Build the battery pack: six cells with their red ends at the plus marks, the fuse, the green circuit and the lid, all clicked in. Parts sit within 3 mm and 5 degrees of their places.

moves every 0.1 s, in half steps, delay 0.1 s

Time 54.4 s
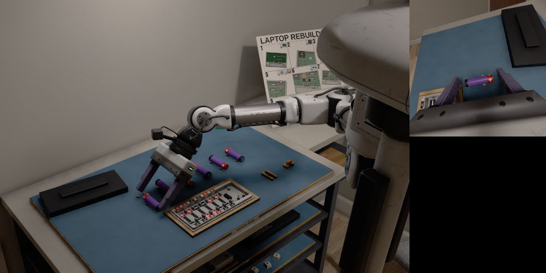C530 R469675478447572455435500576084e590629515

hold
R500500500500500500471
hold
hold
hold
hold
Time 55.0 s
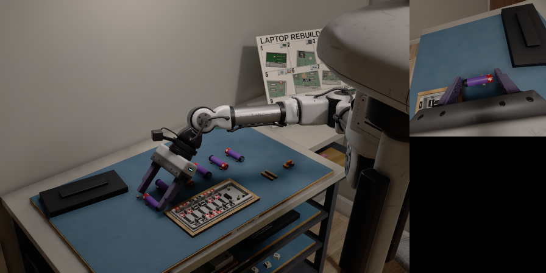C530 R469675478447572455435500576067e590629515

hold
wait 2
R501482499
R507464495
R532460480
R562470462
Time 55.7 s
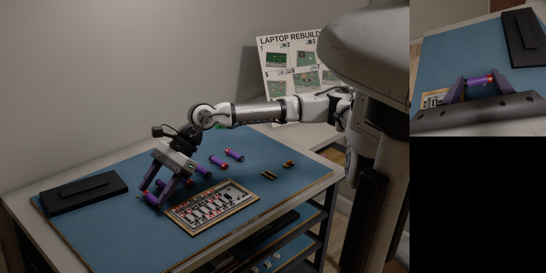C530 R469671478447572455435500576064e590627515

R580486449
R583500446
R566504455
R546504471
R524502486
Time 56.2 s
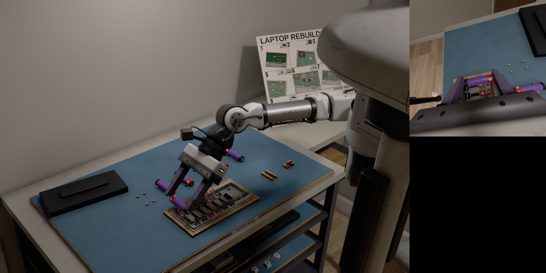C530 R488668466447572455435500576064e608624512

hold
hold
hold
hold
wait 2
R500510497
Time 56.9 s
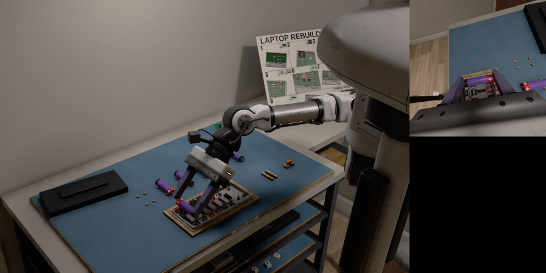C530 R491668464447572454435500576064e610624511

R500518497
R500520497
R500518500
R500516500
R500516500
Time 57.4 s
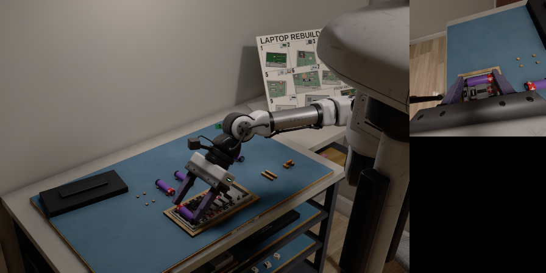C530 R491672464447572454435500576064e610626511

R500520500
R500524500
R500518500
hold
hold
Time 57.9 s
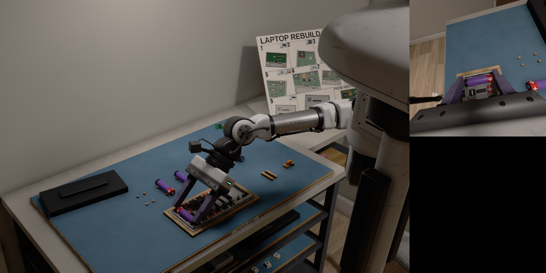C530 R491674464446571454435500576064e610627510

R500510500
R500504500501500496510
R500504500501500496508
hold
hold
hold
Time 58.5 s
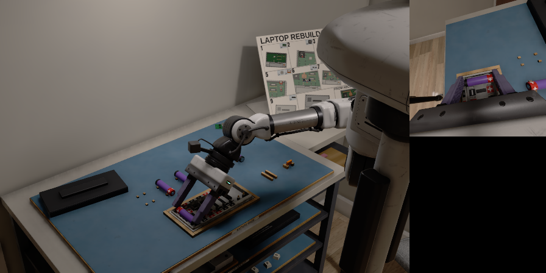C530 R491674464447572454435500576068e610627511

hold
hold
hold
R500484500
R497468506500498500512
R486460527
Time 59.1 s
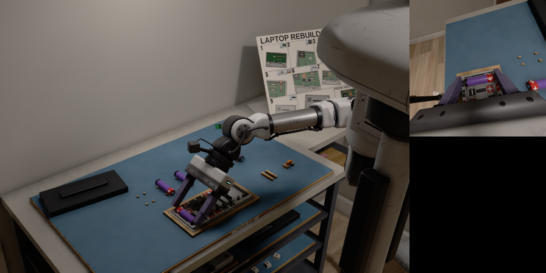C530 R491673464448572454435501576072e610626511

R472464553
R462480574
R455496584
R455504587
R457506582
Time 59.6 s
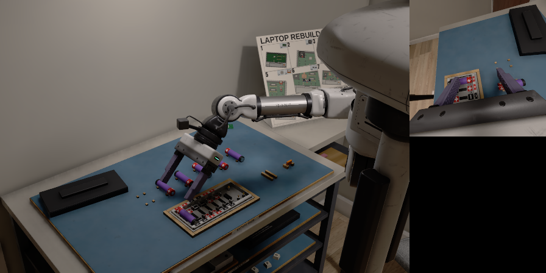C530 R483666479448572454434501575084e604624513

R467506562
R479504540
R491500522
R496500507
hold
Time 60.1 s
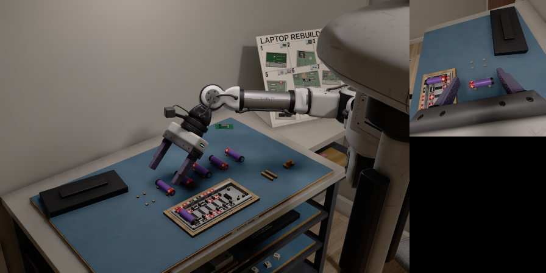C530 R475667493448572454434501575084e597626514

hold
hold
hold
hold
R501512501
R500526503501502501500
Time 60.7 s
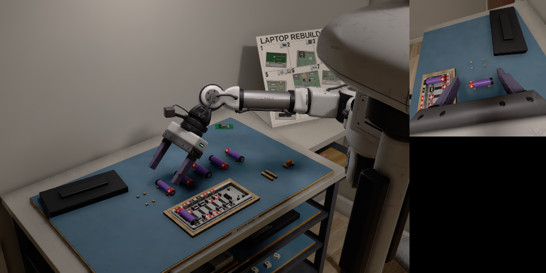C530 R475667493448572454434500575084e596626515

R500532503
R501528501
R500522500
R500514500
hold
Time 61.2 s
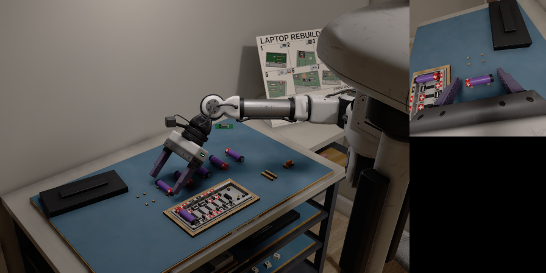C530 R475674494447572455435499576084e597630514

hold
R500500500500500500471
hold
hold
hold
hold
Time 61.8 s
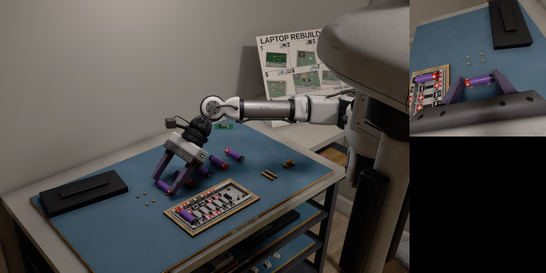C530 R475675494447572455435499576065e597630514

hold
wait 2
R500484500
R503470497
R522462479
R544464459
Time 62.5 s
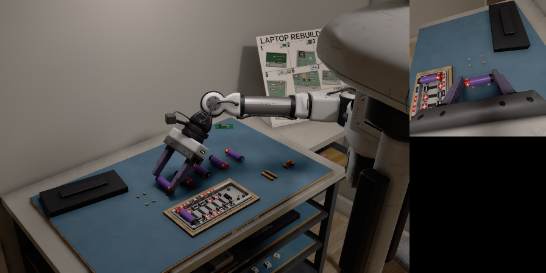C530 R476671493447572455435499576064e597628514

R560478444
R568496435
R570504434499498499500
R567504437
R552504450
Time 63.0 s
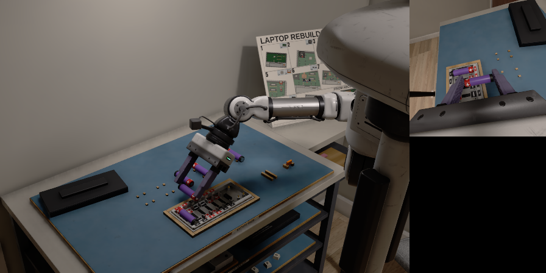C530 R493667477447572455435500576064e613625510

R533502468
R516502485
hold
R500500500
hold
hold
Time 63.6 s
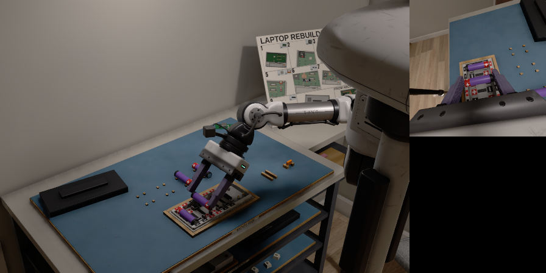C530 R499668471448572454434500575064e620625507

R500500500
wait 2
R500508500
R499516499
R499520499
R500518500
R500518500
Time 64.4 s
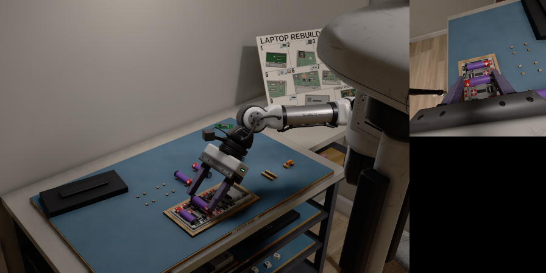C530 R499671471448572454434500575064e620626507

R499516501
R500518500
R500522500
R500516500
hold
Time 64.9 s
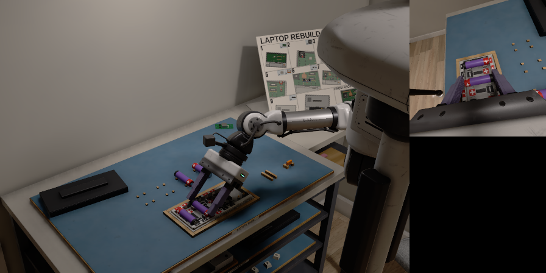C530 R499674471447571454434500575064e620628506

R500516500503500497500
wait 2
R500510500
R500504500503500497510
R500504500501500499508
hold
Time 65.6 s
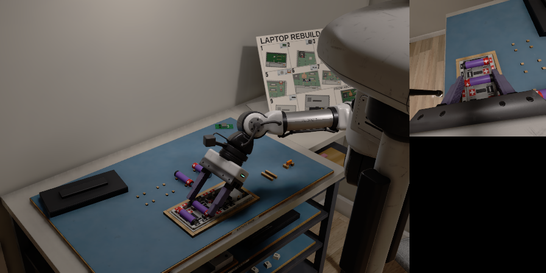C530 R499674471447571454434500575064e620628506

R500502500
R501502499501500499500
hold
hold
hold
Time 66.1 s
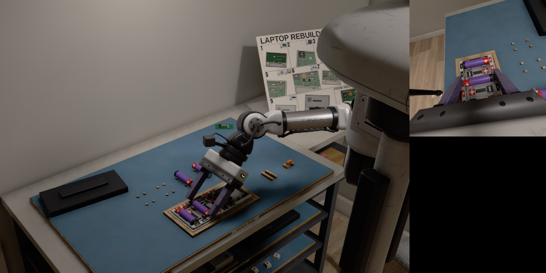C530 R499674471447572455435500576072e620628506

hold
R500486500
R499468504500500500512e499494501
R488460530
R478464559
R471480582
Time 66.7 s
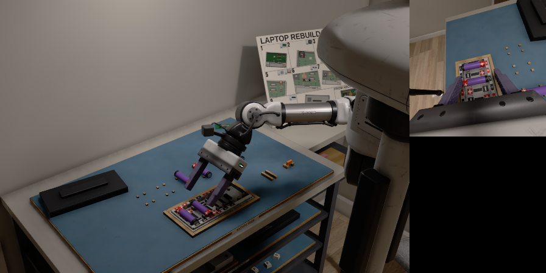C530 R497668475447572455435500576074e620626507

R467496592
R466504596
R468506590
R474504569
R483504545
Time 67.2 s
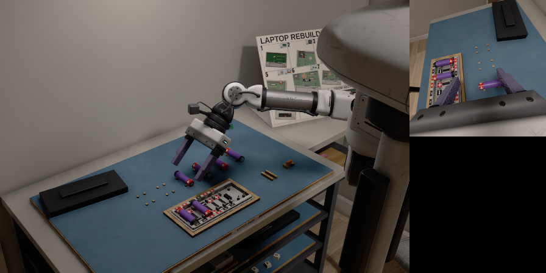C530 R489667499447572455435500576084e610627511

R492502523
hold
R499500501
hold
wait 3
R500514500
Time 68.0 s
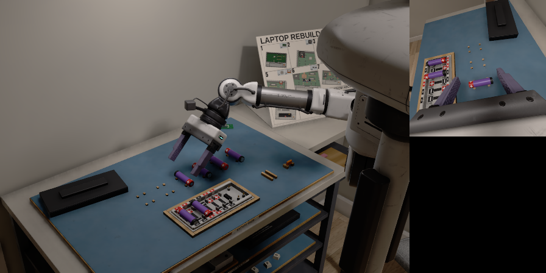C530 R487667504447572455435499576084e607628512

R499526501499500499500
R499532501
R499530501
R500520500
R500512500
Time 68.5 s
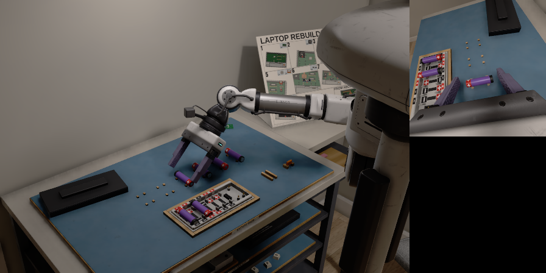C530 R487673504447572455435500576084e606631511

hold
R500504500
R500502500500500500471
hold
hold
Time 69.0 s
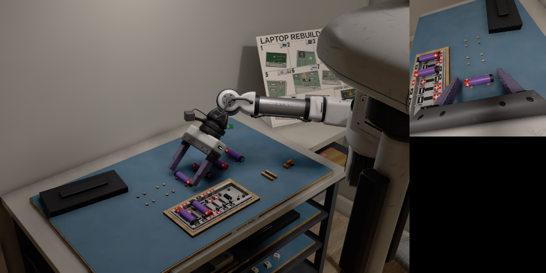C530 R487675504447572455435500576084e606631511

hold
hold
hold
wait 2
R500484500
R504468496
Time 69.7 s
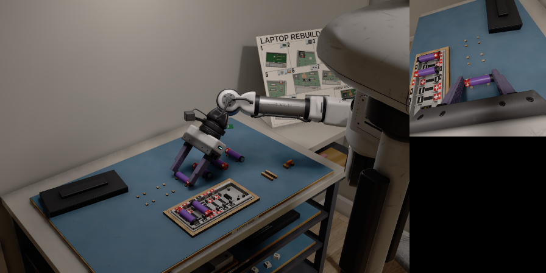C530 R487675504447572455435500576064e606631511

R517460472
R530464446
R541478426
R545496416
R548504413
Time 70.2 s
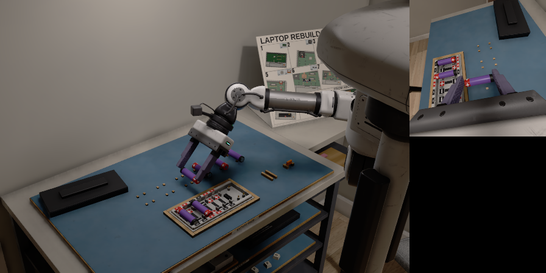C530 R493667494447572455435500576064e614627509

R546504418500500500500
R536502438
R522502458
R511502480500498500500
hold
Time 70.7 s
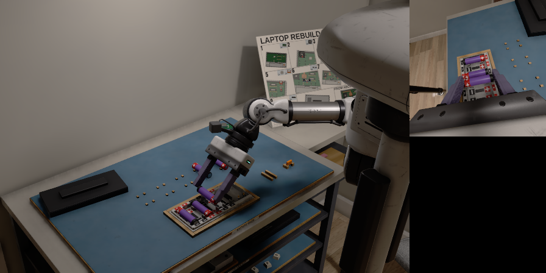C530 R503668475447572455435500576064e625626504

hold
hold
hold
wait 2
R499510499
R497518500499502499500
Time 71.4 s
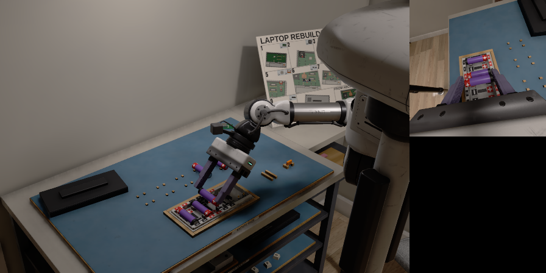C530 R503668475447572455435500576064e625626504

R497520500
R500518500
R500518500
R500516500
R500518500
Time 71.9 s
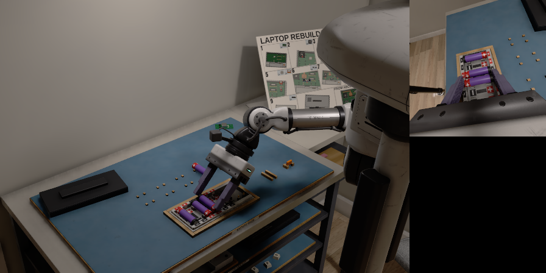C530 R503673474447572455435501576064e625628504

R499524501
R500518500
hold
hold
R500510500
R500504500503498497510
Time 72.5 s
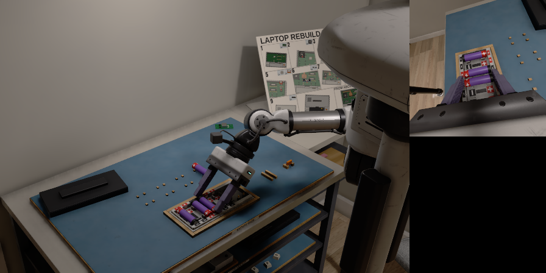C530 R503674474446571454435500576064e625630503

R500504500503498497508
R500504500501500499500
hold
hold
hold
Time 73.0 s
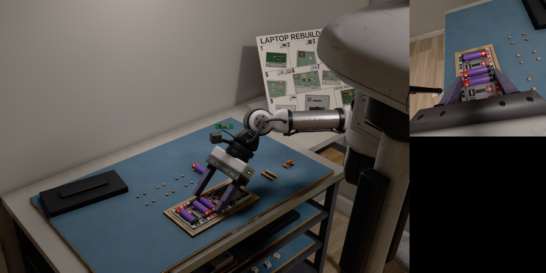C530 R503674475447572455435500576073e625629503

hold
hold
R500484500
R499464507500498500512
R494458538
R492468574
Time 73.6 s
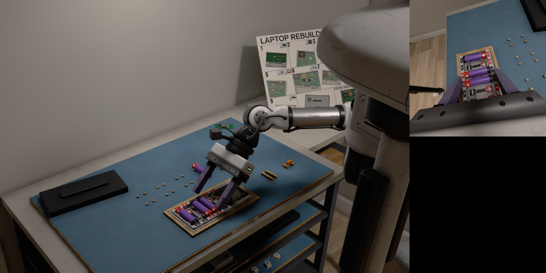C530 R503670475447572454435501576072e625627504

R491484598
R489498607
R489504609
R490506605
R492504582
